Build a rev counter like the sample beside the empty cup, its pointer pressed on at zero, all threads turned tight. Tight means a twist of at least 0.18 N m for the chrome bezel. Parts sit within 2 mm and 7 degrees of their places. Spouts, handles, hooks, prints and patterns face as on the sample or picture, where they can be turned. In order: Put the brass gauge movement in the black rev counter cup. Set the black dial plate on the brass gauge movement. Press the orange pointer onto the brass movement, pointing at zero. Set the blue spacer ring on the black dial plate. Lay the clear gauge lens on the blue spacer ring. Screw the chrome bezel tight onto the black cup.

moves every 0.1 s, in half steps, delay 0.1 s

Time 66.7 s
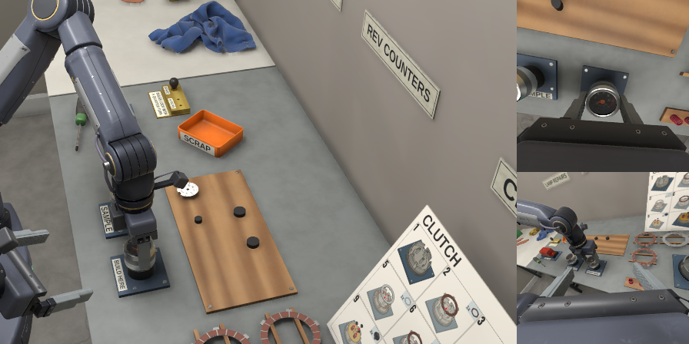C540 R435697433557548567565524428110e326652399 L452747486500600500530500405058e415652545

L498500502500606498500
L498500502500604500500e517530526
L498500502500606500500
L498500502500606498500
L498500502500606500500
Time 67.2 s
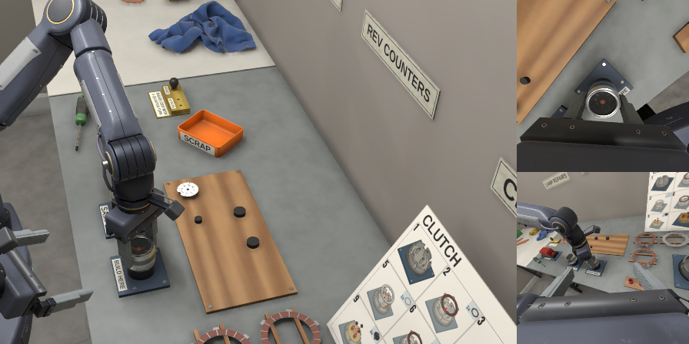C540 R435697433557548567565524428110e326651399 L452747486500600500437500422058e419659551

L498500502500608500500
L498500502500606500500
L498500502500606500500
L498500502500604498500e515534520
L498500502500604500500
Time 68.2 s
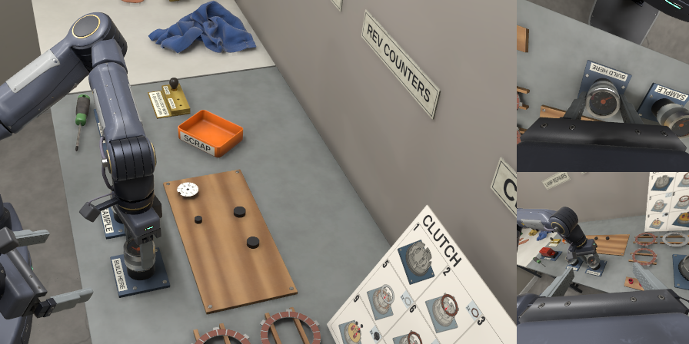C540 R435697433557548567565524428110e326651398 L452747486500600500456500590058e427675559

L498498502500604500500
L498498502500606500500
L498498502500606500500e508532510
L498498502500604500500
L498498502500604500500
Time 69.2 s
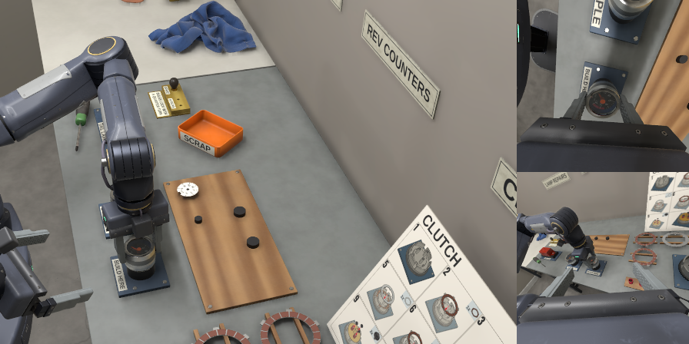C540 R435697433557548567565524428110e326651399 L452747486500600500590500544058e431689562

L498498500500500500500
hold
hold
hold
L498498500500500500500
hold
hold
hold
L498498500500500500509
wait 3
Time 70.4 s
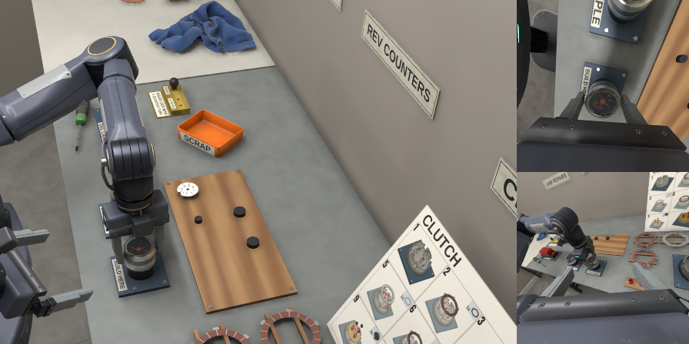C540 R435697433557548567565524428110e326651399 L452747486500600500590500544067e431689561

hold
L498500502500470500500
L498500502500428500500
L498498502500402500500e490476502
L498498500500396500500
L498498500500394500500
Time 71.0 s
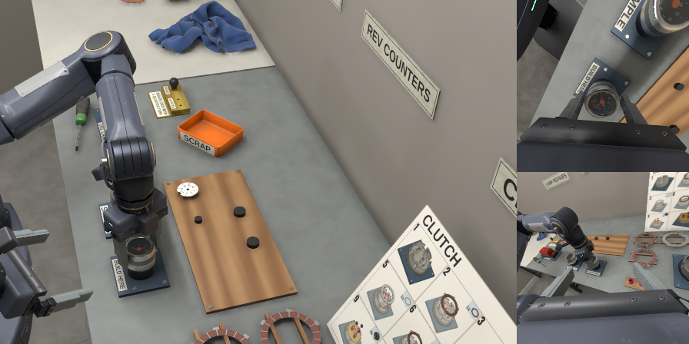C540 R435697433557548567565524428110e326651399 L452747487500600500562500578067e430685561

L498498500500394500500e492476496
L498498500500392500500
L498500500500392500500
L498498500500396498500
L498498500500394498500
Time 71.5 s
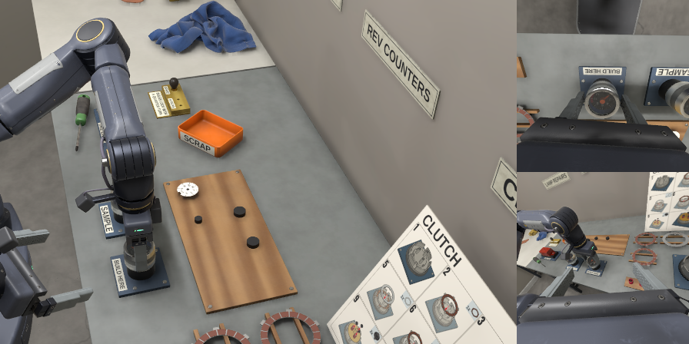C540 R435697433557548567565524428110e326651399 L452747487500600500467500594067e427677560

L498498500498392500500e490474492
L498498500498394500500
L500500502500392500500
L498500500500394500500
L498498500500392500500
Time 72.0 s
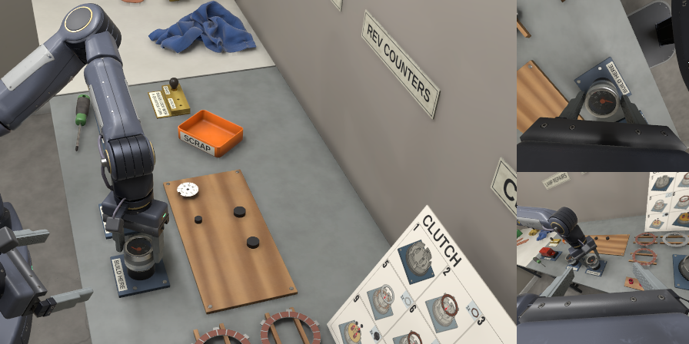C540 R435697433557548567565524428110e326651398 L452747487500600500403500523067e424669557

L498498500500394500500e488474486
L500498500500396500500
L500498500500394500500
L498498500500392500500
L498498500500394500500
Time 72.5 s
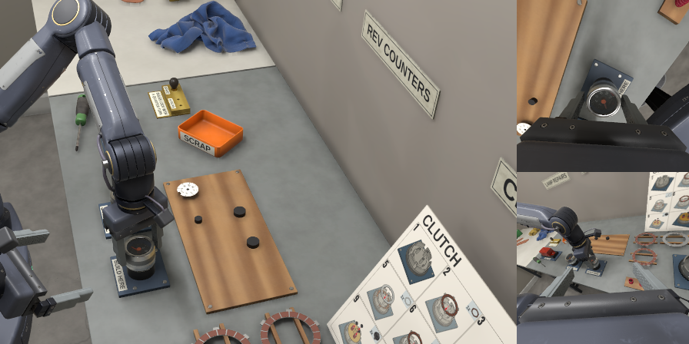C540 R435697433557548567565524428110e326651398 L452747487500600500429500430067e420660552

L498498500500394500500
L498498500500394498500
L498500500500394498500e485478482
L498500500500396500500
L500498500500396500500
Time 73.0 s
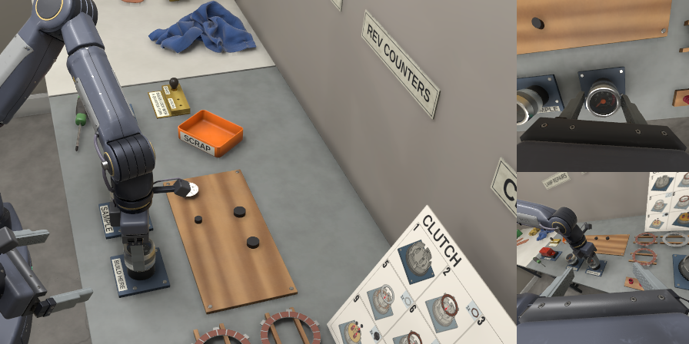C540 R435697433557548567565524428110e326651398 L452747487500600500522500402067e416653547

L500498500500396500500
L498498500500394500500
L498498500500392500500
L498500500498394500500
L498500502498394500500
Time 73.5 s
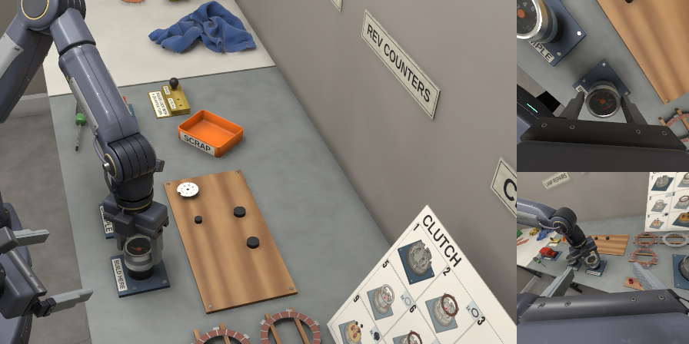C540 R435697433557548567565524428110e326651399 L452747487500600500594500465067e412647540

L498498500500406500500
L498498500500422500500
L500498500500442500500
L498500502500464500500
L498500500500482500500
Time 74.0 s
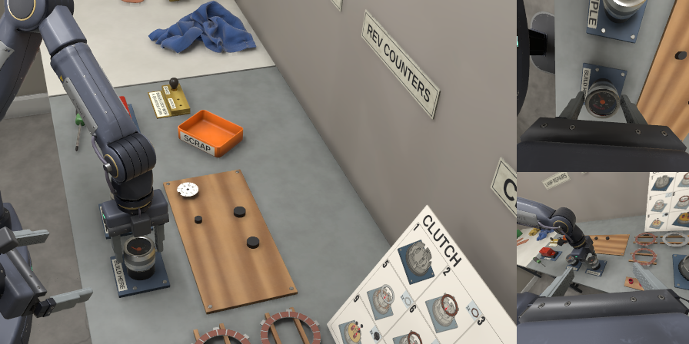C540 R435697433557548567565524428110e326651399 L452747487500600500590500543067e409643534

hold
L500498500500498500500
L498498500500500500490
L498500500
hold
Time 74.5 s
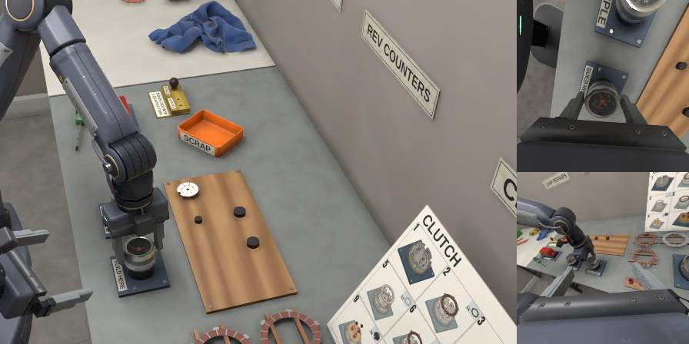C540 R435697433557548567565524428110e326651399 L452747487500600500586500551067e409643534

hold
hold
L498498500500500500497
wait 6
L498498500500546500500
L498498500500592500500
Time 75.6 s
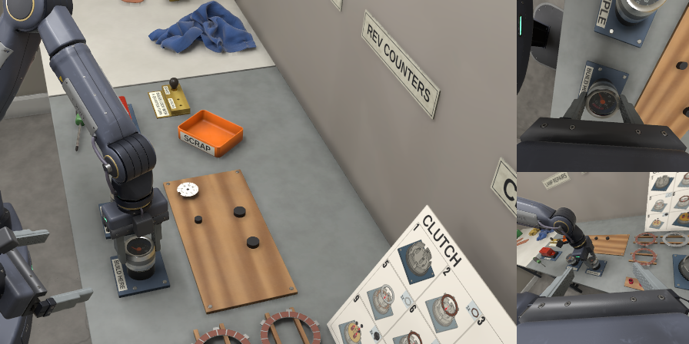C540 R435697433557548567565524428110e326651399 L452747487500600500588500547059e409643534

L498498500500610500500
L498498500500608500500
L496498500500610500500e517522531
L496498500500608500500
L496498500500608500500
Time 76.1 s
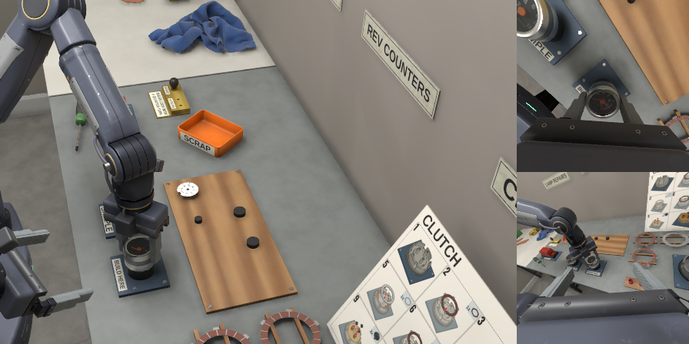C540 R435697433557548567565524428110e326651399 L452747487500600500586500450059e413648541

L496498500500610500500
L496498500500610500500
L496498500500612498500
L496498502500612498500
L494498502500612500500
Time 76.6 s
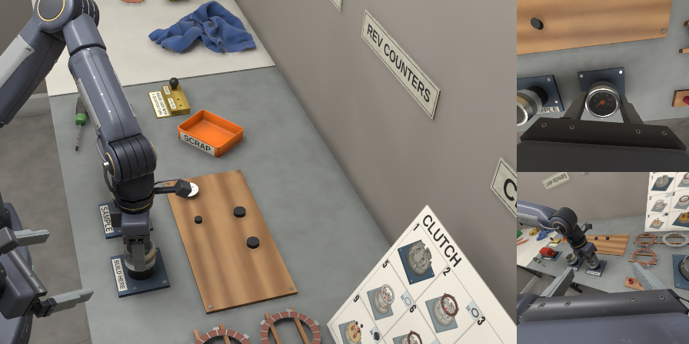C540 R435697433557548567565524428110e326651398 L452747486500600500501500400059e417654547

L494498502500610500500e515532526
L494498502500608500500
L496498502500612500500
L496496502500610500500
L496496502500608500500
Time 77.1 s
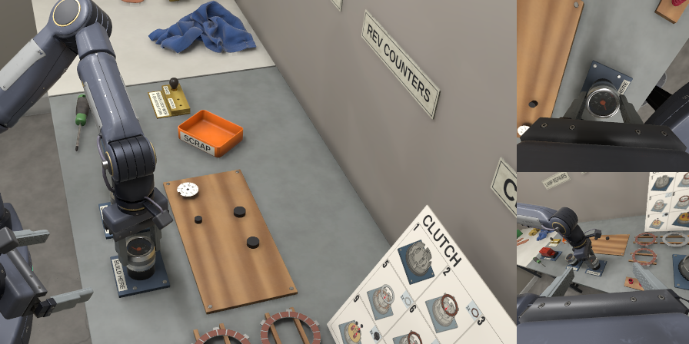C540 R435697433557548567565524428110e326652399 L452747486500600500414500449059e421662553

L496496504500608500500
L496496504500610500500e515534520
L496496504500610500500
L496496504500610500500
L496496504500610500500
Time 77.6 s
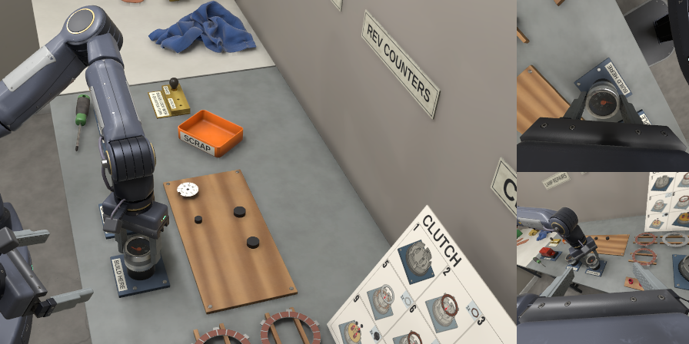C540 R435697433557548567565524428110e326651398 L452747486500600500412500547059e425670557

L498496504500610500500e510534514
L498496502500612498500
L498496502500610498500
L498496502500610500500e510532510
L498496502500610500500
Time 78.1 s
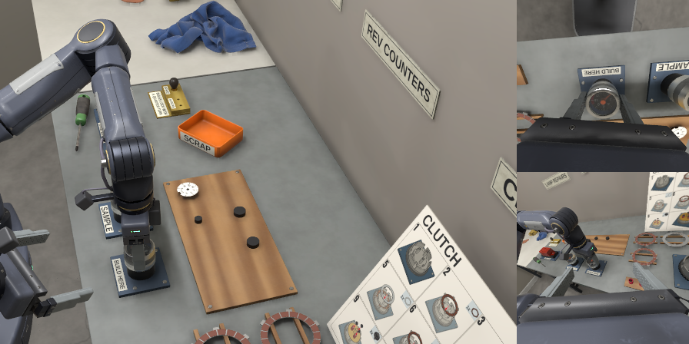C540 R435697433557548567565524428110e326651399 L452747486500600500495500600059e428679560

L498496502500610500500
L498496502500592500500
L498496502500572500500e506522506
L498496502500556500500
L498496500500542500500
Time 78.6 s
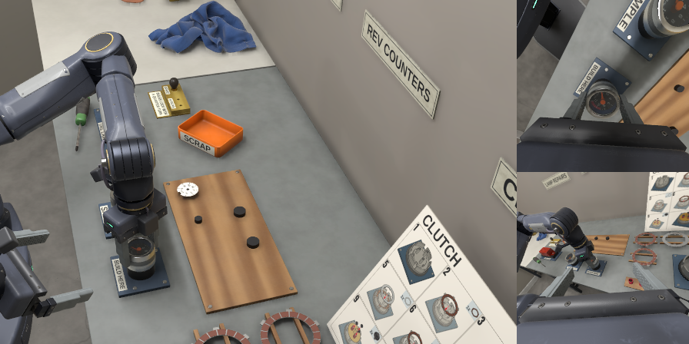C540 R435697433557548567565524428110e326651399 L452747486500600500571500570059e430686561

L498496500500528500500
L498496500500518500500
hold
hold
L498496500500506500517
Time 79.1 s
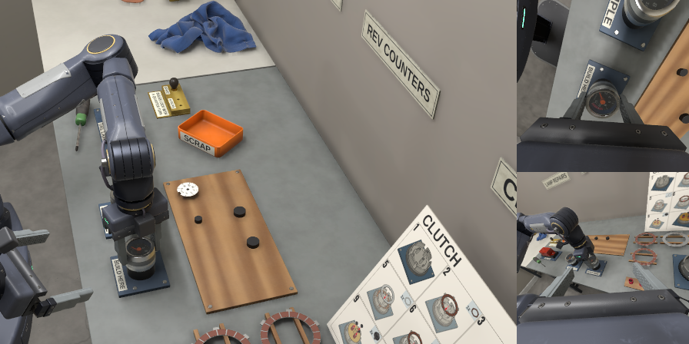C540 R435697433557548567565524428110e326651398 L452747486500600500582500557059e431688562

hold
hold
hold
hold
hold
L498496500
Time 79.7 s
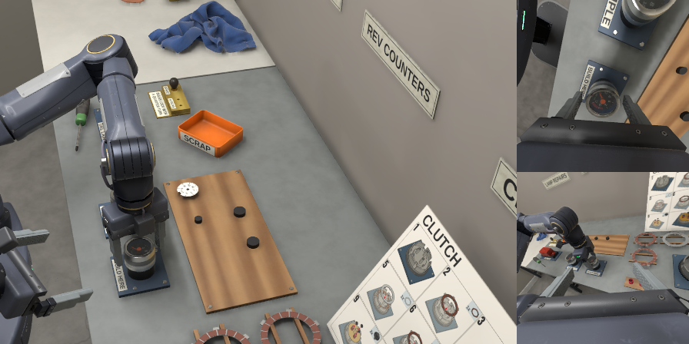C540 R435697433557548567565524428110e326651398 L452747486500600500583500556076e431688561

L498486500
L498470500
L494450502
L492436502500500496500
L492444502500500484500e478466511
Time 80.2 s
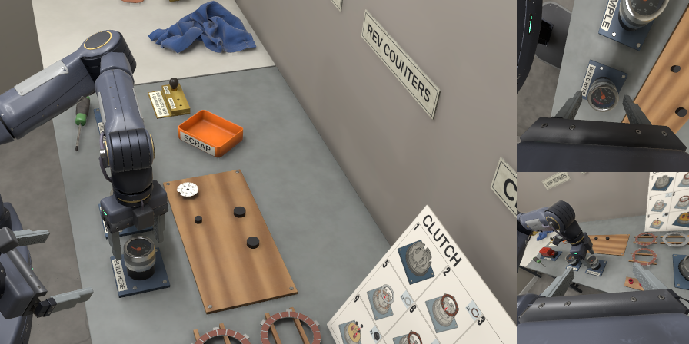C540 R435697433557548567565524428110e326651398 L452741487500600500583500555076e430684561

L490462502499500470500e474470515
L488470504501500464500
R498498500 L486472504501500464500
L486470504501500464500
L486470504499500464500
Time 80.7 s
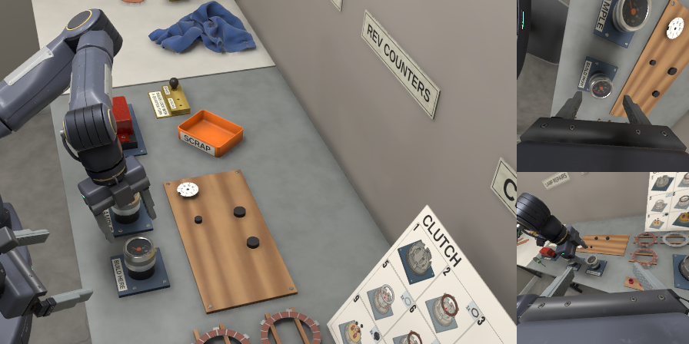C540 R435697433557548567565524428110e326651398 L449730487525597500581479555076e423674564

L486470504499500464500
L486472506501500466500
L488474504501500470500e476474501
L488476504501500472500e482480499
L492482502499500480500
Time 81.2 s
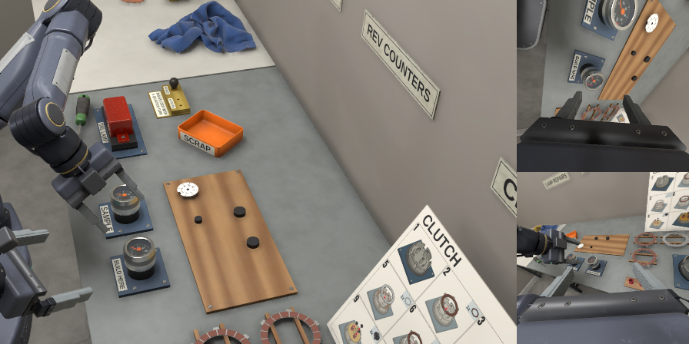C540 R435697433557548567565524428110e326651398 L446722489555583500569454555076e414665566

L494488500500500486500
hold
hold
L500500502
hold
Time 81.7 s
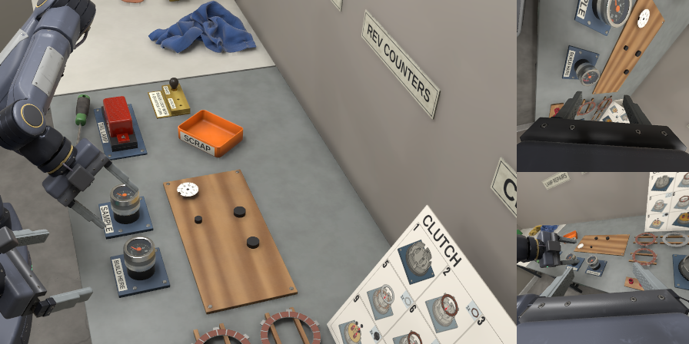C540 R435697433557548567565524428110e326651399 L445719489564576500564446555076e412662566

hold
hold
hold
hold
hold
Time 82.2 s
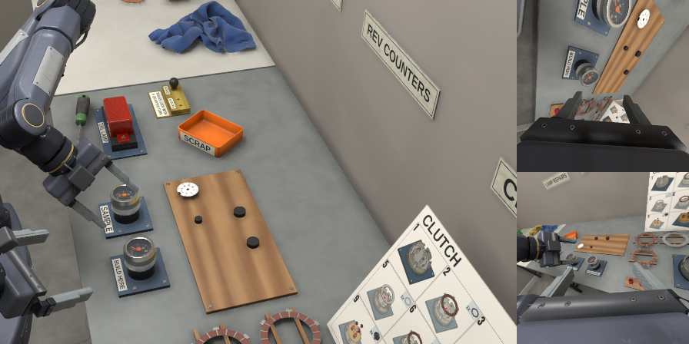C540 R435697433557548567565524428110e326651399 L445719489564577500564446555076e411662566

hold
hold
hold
hold
hold
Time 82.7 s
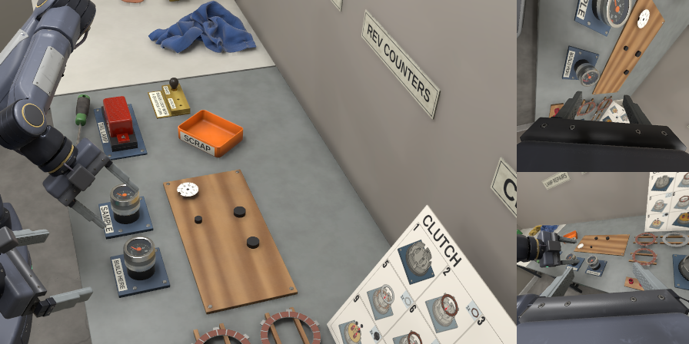C540 R435697433557548567565524428110e326651399 L445719489564577500564446555076e411662566

done
